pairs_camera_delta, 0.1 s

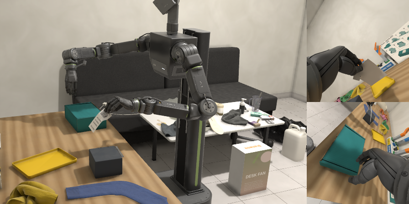R -440 -61 1980, -7 88 47, 22 47 -85, 50, tips 13 8 105, 18 70 105, 3 70 105, -10 71 102, -23 72 92. L -211 39 1614, -79 57 -22, 42 77 48, 0, tips 13 -34 104, 18 -43 105, 3 -43 105, -10 -39 102, -23 -40 92. Base. Camera 1499, 3 -95 -31

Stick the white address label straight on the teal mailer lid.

R: grip=+1 thumb thumb_x=+0 thumb_y=+0 thumb_z=+0 index index_x=+0 index_y=+0 index_z=-1 middle middle_x=+0 middle_y=+0 middle_z=+0 ring ring_x=+0 ring_y=+0 ring_z=+0 little little_x=+0 little_y=+0 little_z=+0 | L: position x=-34 y=-22 z=+62 rotation rx=+0.1 ry=-1.2 rz=-0.5 thumb thumb_x=+1 thumb_y=-8 thumb_z=-3 index index_x=-1 index_y=+6 index_z=-2 middle middle_x=+1 middle_y=+3 middle_z=-2 ring ring_x=-1 ring_y=+0 ring_z=+0 little little_x=+0 little_y=+0 little_z=+0
